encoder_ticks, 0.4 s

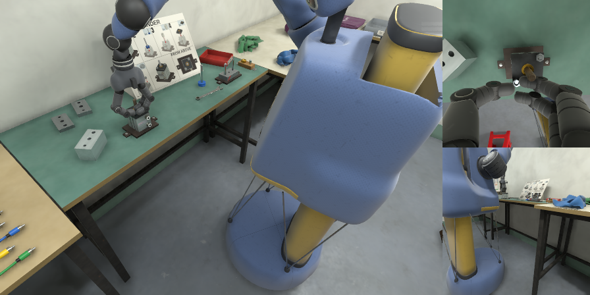R joints 142 -11 -122 102 -36 41 -46, 587 273 896, 0 0 -100, -27 -96 0, 2, tips 0 -14 159, 15 14 161, -15 7 158. Torso joints 443. Base. Camera -19 752 1420, 33 -64 -69, -87 -49 4
3660,1928,657,3212,1634,2512,1523,2,0,-14,159,15,14,161,-15,7,158,443,0,0,2048

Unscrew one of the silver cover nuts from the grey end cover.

3668,1930,660,3208,1631,2522,1518,0,0,-9,156,15,8,158,-15,7,158,444,0,0,2048
